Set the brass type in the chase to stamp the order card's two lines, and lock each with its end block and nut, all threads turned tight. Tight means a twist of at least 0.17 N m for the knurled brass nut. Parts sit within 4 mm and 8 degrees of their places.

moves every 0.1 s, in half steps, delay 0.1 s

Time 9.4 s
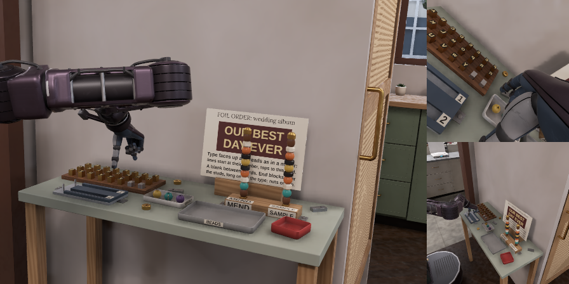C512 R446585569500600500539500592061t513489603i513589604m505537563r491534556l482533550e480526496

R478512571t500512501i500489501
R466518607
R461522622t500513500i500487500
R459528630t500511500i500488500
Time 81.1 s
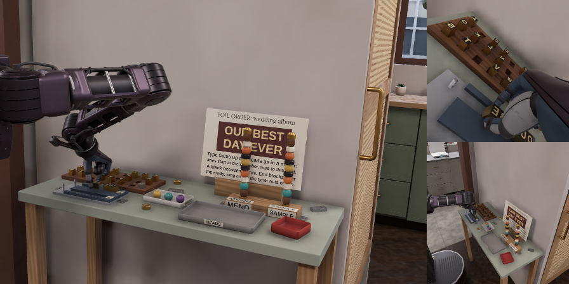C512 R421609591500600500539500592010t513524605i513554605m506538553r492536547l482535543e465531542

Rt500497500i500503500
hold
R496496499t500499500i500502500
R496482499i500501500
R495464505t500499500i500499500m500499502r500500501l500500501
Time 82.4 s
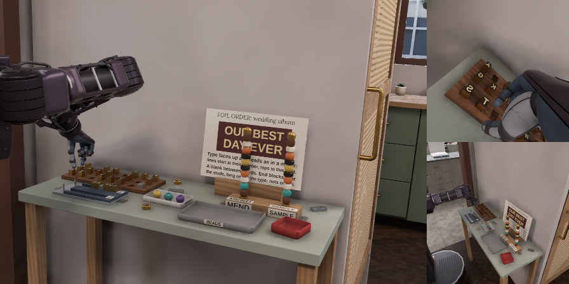C512 R401600614500600499539501592014t513521605i513557605m506536561r492533554l482533547e444529557

R475520530e472552511
Rl500500501e494524500
Rl500501500
hold
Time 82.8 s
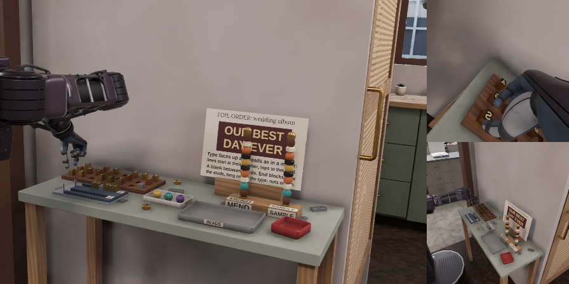C512 R395603622500600499539501592013t513521605i513557605m505536562r492534555l482532550e437539560

Rl500500501
hold
R498502499
R498512499e501518498
R498524499500502500500e499534498
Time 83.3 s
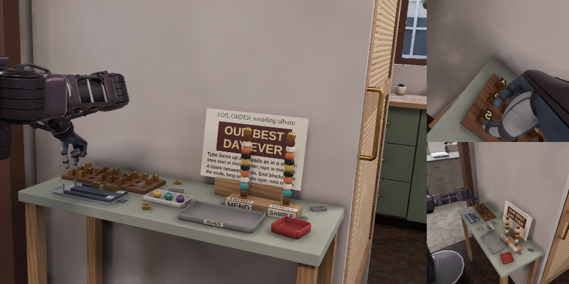C512 R395604622500600500539500592013t513521605i513557605m505536562r492534556l482533550e437539560

R500528500e499544496
R498524499e499534496
Re501520496
hold
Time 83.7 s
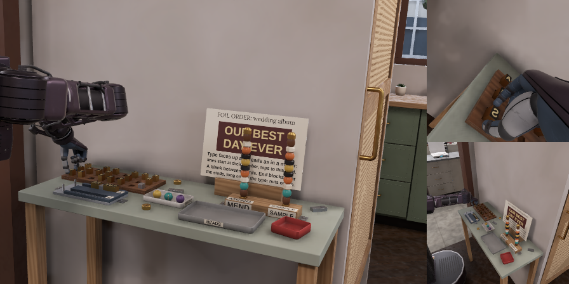C512 R395609622500600499540501592013t513521605i513557605m505536562r492534556l482533550e437546559

hold
R498500499
hold
Rt500505500i500496500
hold
Rt499505500i500496500e501510498
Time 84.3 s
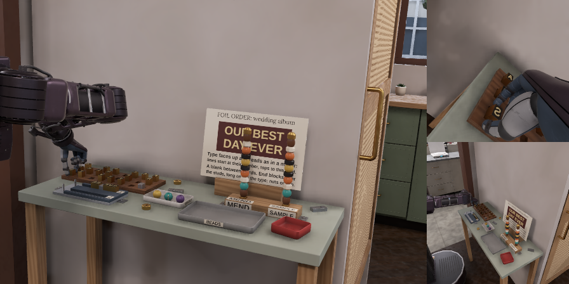C512 R395609622500600500540500592012t513522605i513557605m505536562r492534556l482533550e437547559

Rt500502499
Rt500509497i501491497m500501499r500500499l501500498
Rt501515495i502485495m500500497r500500497
Rt502517494i503483494
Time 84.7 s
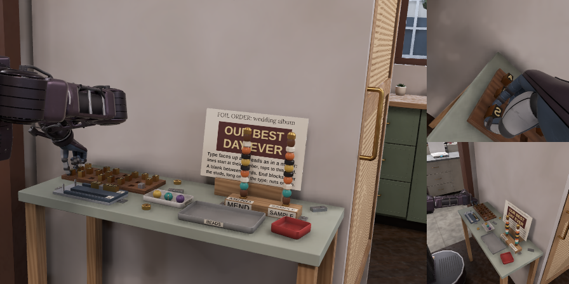C512 R395609622500600500540500592006t513526604i513554605m505536562r492534555l482533550e437548559

Rm500500497l501500498
Rm500500497r500500498
Rr500500498l500500498e503508497
R498486499m500500497r500500498l500500498
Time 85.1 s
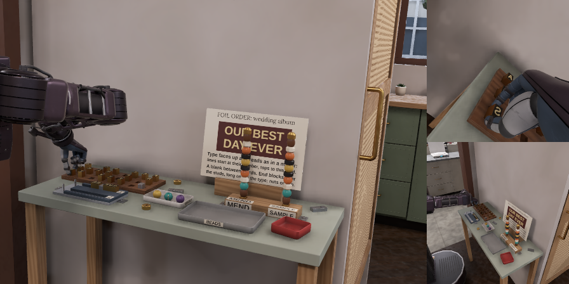C512 R395609622500600500540500592005t513527604i514553605m505536558r492534552l483533548e437548558

R501464498
R508448488m500500498r500500498l500500498
R522450467e538446492
R540462441m500501498r500500498l500501498e555426482
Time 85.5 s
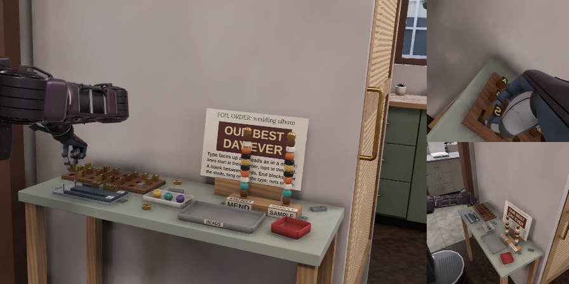C512 R396604622500600500539500592005t513528604i514553605m505536555r492534550l482533545e439546558

R556474418500500500500
R567486405
R570496401r500501499l500501499e570426451
R560506411498498499500e554430457
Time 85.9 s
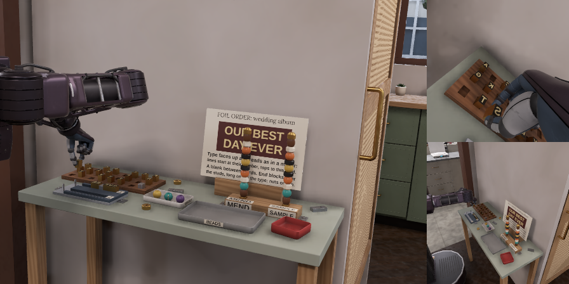C512 R405598608500600501539499592005t513528604i514553605m505537553r492533548l482534544e453535552

R547516430e534448468
R530528452e522488479
R519534476t503515495r499501499
R507528491
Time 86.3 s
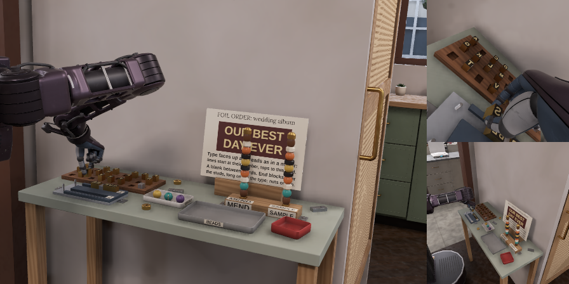C512 R415601594500600501538499592005t513528604i514553605m505537553r492534548l482535543e461526545

R501516498
hold
hold
hold
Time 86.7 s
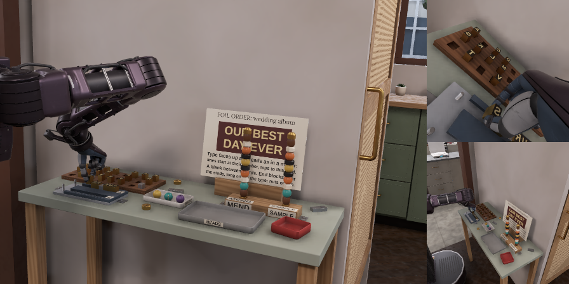C512 R417605593500600500539500592005t514527604i514552605m505537553r491535547l482535543e461528545

R496506501499500496500
R496512501496500493500
R496516499498500493500
R499516498
R501514496
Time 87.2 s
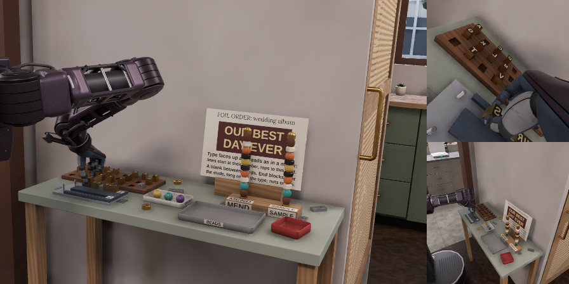C512 R416607593503600498539500592005t514527604i514552605m505537553r491535547l482535543e459529547

R505508497
hold
hold
R498502499
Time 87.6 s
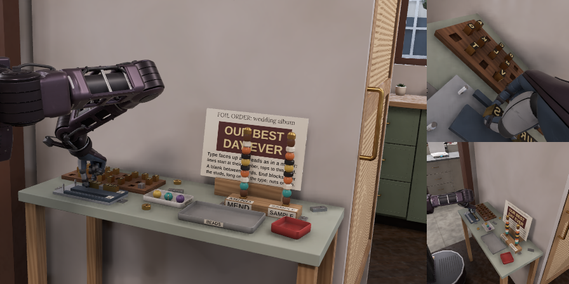C512 R417609592504600499539500592005t514527604i514552605m505537553r491535547l482535543e460530547

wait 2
Rt500508498i500492498
Rt500499500i500499500
Rt500498500i500502500
Rt500497500i500504500
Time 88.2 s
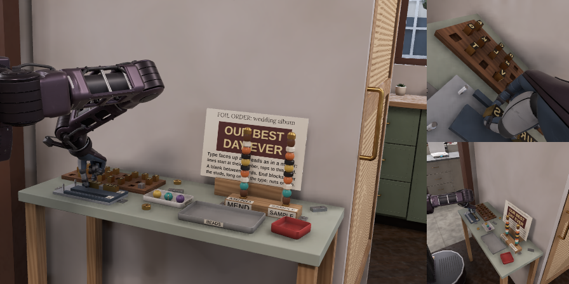C512 R417609592504600499539500592007t514525604i514553605m505537553r491535547l482535543e460530547

Ri500503500
hold
Rt500498500i500502500
hold
R498492499t500498500i500503500
R498474499t500498500
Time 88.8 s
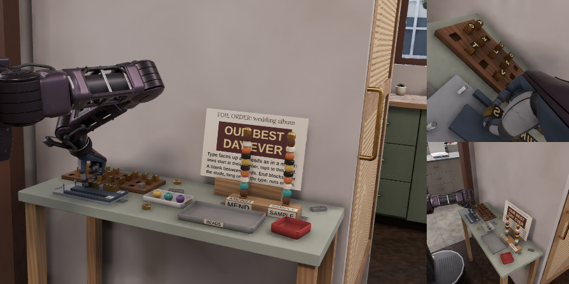C512 R417609592504600499539500592010t514524604i514555605m505537553r491535547l482535543e460530547

R493460510t500498500i500501500m500500502r500500501l500500501
R481460530t499498500m500500505r500500503l500499503
R468470553499500502500i499500501r500499506
R458478575501500502500m500500505l501499504
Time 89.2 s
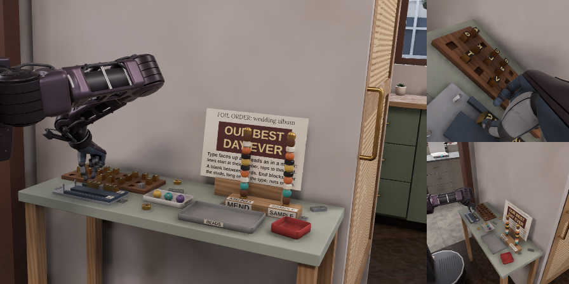C512 R416603594504600499539500592013t514522604i514557605m505537555r491535548l482534544e459526547

R455488587501500502500m500500504l500500503
R452498588501500502500t499500501m500499503r500500502
R457508577503500503500m500500503r500500502
R467520557503500503500l500500501
